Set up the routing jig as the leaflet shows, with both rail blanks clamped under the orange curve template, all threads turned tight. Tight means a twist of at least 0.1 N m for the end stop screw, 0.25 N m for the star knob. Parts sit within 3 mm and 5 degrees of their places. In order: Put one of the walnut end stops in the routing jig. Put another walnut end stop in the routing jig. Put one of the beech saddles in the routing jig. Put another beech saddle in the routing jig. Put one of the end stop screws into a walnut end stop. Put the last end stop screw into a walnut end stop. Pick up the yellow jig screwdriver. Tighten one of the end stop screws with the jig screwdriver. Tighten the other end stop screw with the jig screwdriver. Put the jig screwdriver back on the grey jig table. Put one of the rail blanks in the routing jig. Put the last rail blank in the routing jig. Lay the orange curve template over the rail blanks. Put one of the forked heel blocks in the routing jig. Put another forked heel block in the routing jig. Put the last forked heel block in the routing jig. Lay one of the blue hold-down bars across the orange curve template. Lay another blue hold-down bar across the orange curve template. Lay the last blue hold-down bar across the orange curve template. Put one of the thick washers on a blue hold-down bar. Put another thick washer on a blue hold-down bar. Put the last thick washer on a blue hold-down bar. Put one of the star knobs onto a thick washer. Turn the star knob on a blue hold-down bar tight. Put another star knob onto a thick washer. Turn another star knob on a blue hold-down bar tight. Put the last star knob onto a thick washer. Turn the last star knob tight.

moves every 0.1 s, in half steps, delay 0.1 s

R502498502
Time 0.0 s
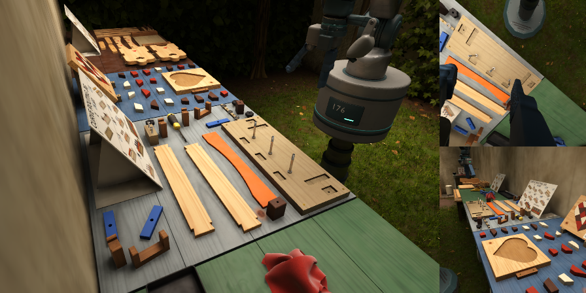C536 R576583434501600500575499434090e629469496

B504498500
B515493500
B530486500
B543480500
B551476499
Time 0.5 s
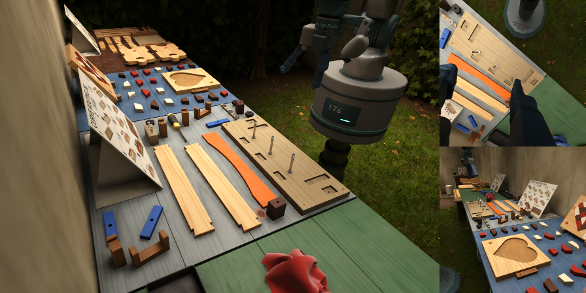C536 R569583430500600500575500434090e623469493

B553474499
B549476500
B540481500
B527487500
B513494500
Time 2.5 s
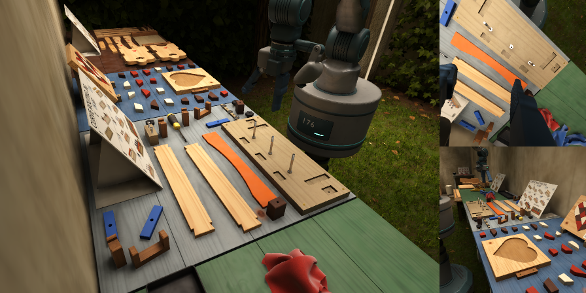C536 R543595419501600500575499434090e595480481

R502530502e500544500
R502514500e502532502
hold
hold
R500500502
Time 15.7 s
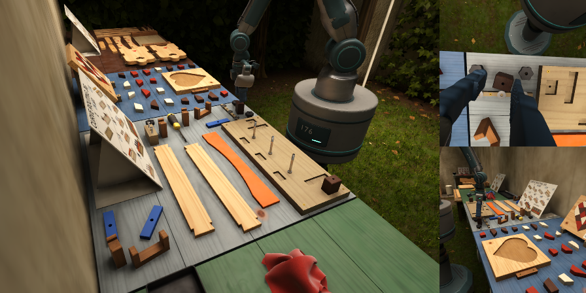C536 R530638521513599503521500402049e571493517

R497526493500502500500
R500532498
R502532500
R504528503
R502520502
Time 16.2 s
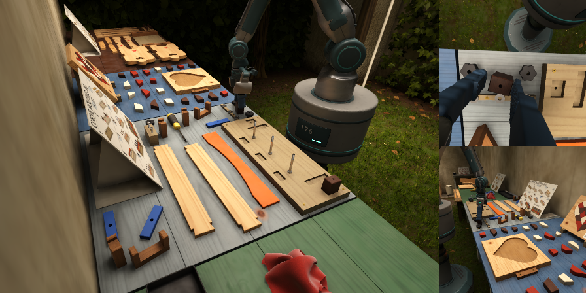C536 R529646520513599502520500402049e564497517

R501514504
R502508502
hold
hold
hold
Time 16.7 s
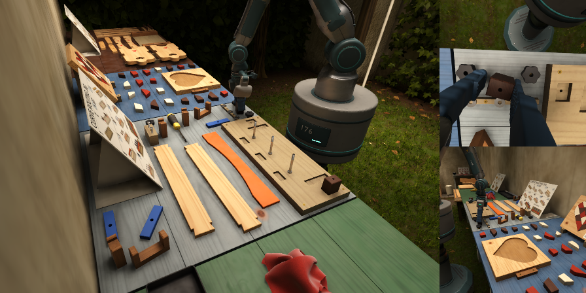C536 R529649521513599502520500402049e561499517

R502496500500500500460
R502496500500500500460
R502498500500500500460
R502498500500500500460
hold
hold
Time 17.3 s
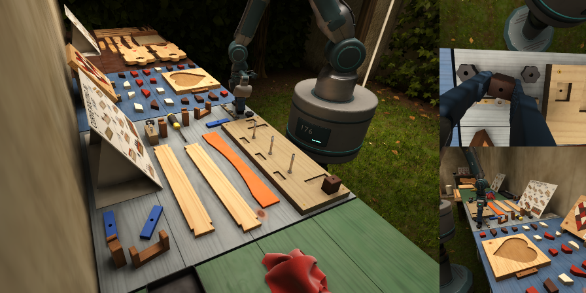C536 R529649521513599502520500402039e561499517

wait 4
R504498499
hold
R504498499
hold
hold
R504482499500502500500
R505464495500506502500
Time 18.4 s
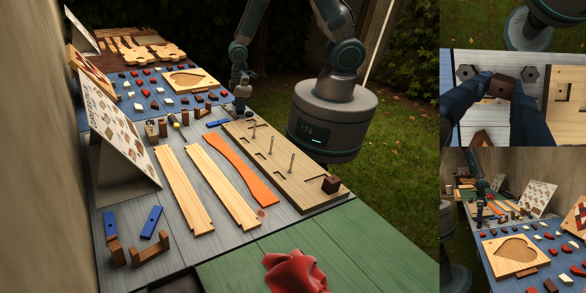C536 R529649521513599503520500402039e562499517

R506444481500526502500
R509436465501546504500
R511444453502564502500
R514462448500572502500
R511482453498564502500
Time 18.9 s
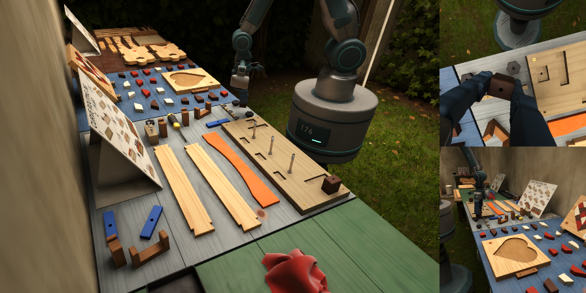C536 R531636513511599500485501401039e573492514

R509492463498550502500
R507496475498536502500
R506498477498532502500
R508498469498544500500
R510498457498558500500
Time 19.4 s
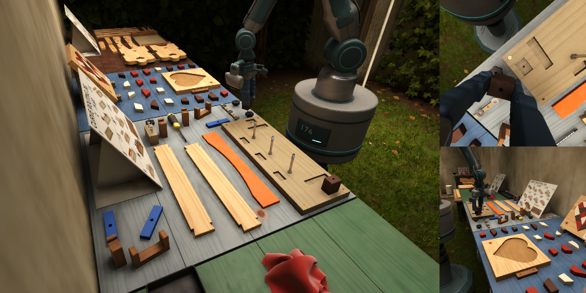C536 R532635505509599494448500415039e576490512

R511500451498566500500
R511502451496566499500
R509506461496552497500
R507508475498534498500
R504506489498516500500
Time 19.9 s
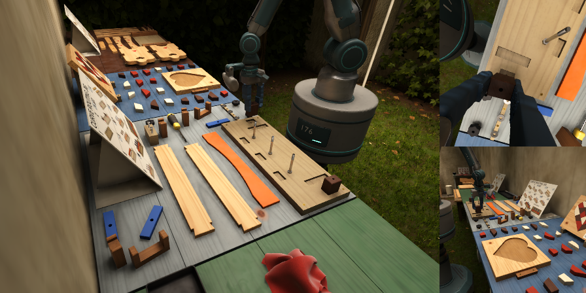C536 R534636494506599489413500451039e577489508

hold
R504498501
hold
hold
R502514500
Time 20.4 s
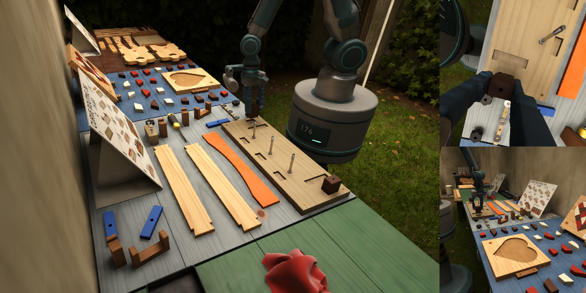C536 R534637493506599488410500455039e576490507

R502528502
R502532502
R502522500500500500500
R504516501
R502514500
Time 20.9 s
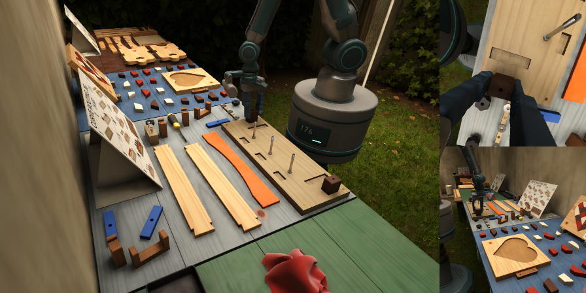C536 R534643493506599488411500455039e571493507

hold
hold
R504500501
hold
hold
R502498500
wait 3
R502498500500500500510
R502498500500500500509
hold
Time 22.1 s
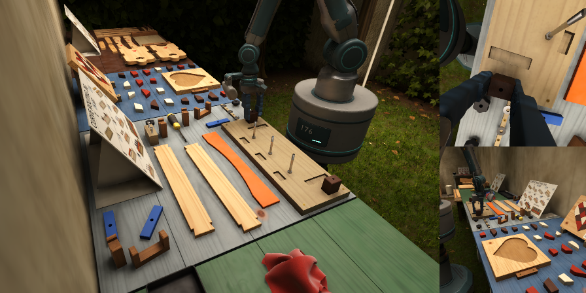C536 R534645493506599488411500455039e569494506

hold
hold
hold
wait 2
R502476498
R500450498
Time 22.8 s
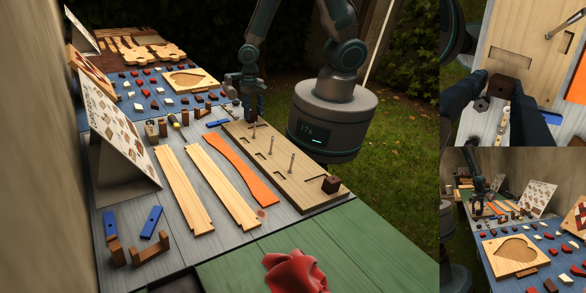C536 R534645493506599488411500455048e569494506

R498418502500494502500
R490402508502486502497
R473416523504458503500
R455446536508428501497
R441480544508412500500
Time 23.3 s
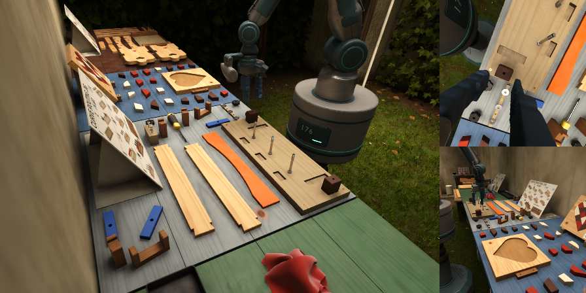C536 R530626496506599490421499439043e584486509

R439500545508408500497
R442512548507408497500
R444516547507408495500
R442518546505410493500
R442518546505410493495
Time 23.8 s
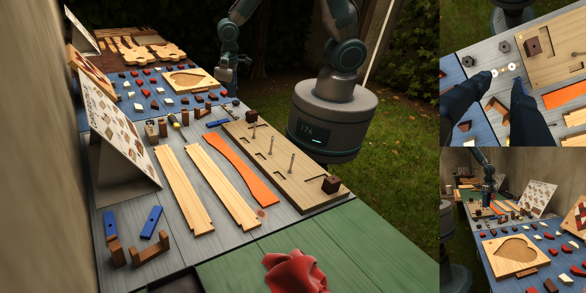C536 R517627506511599502481504402040e573492510

R442520546504410491500
R443520544502410488500
R447522543503416486500
R452522540503424486497
R466520528502442488500
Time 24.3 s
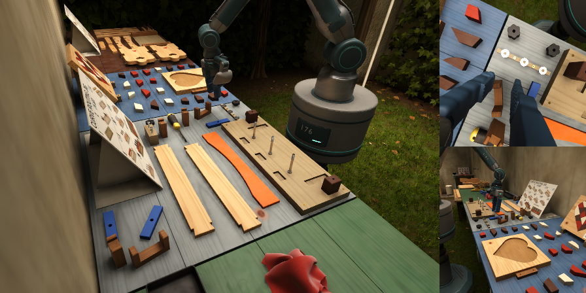C536 R500633519515598515561503421032e559501511

R478516518501462492500
R490508508
R497502504502494500500
hold
hold
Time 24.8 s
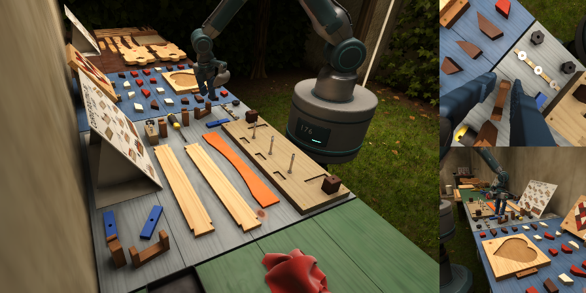C536 R496637522516597520578500438032e553506512

hold
R503512496
R503528494498500502500
R503540496
R502540500
R500530502
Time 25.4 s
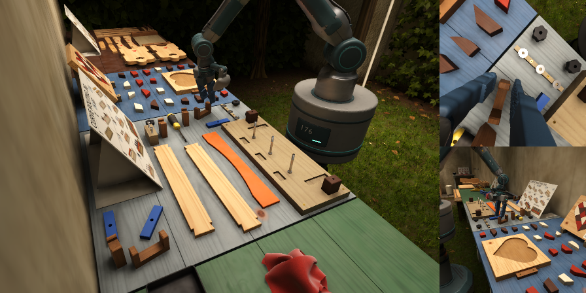C536 R496640522515597519578500438032e550509511

R500520502
R500508502
R502502500
hold
R502498498500500500468
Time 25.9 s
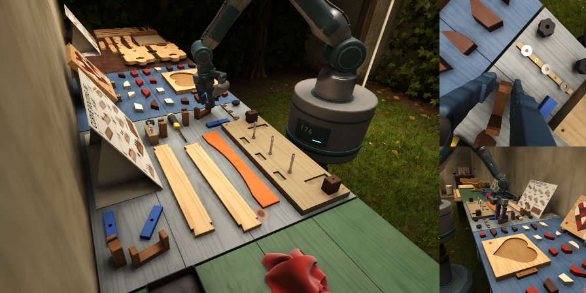C536 R495647522515597519578500438032e548512512

hold
hold
R504496501
hold
hold
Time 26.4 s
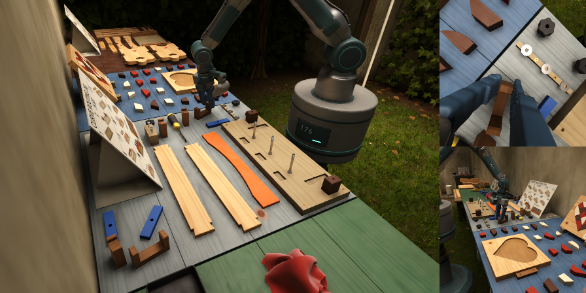C536 R495647522515597519578500438023e548512511

hold
R504476501
R510456500500502500500
R536438494500508502500
R565436488500516500500
R595442481500520500500
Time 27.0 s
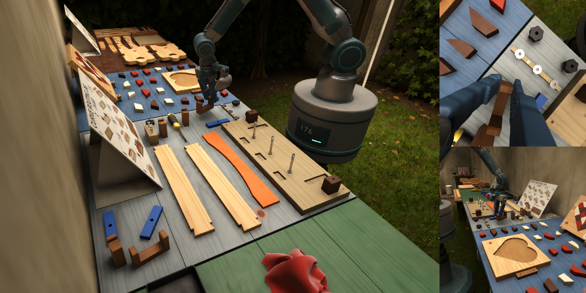C536 R500639521515597518576500435023e552507511

R611450474498524498500
R617458463498524498500
R613460452500524498500
R607464439500522498500
R603466430498522498500
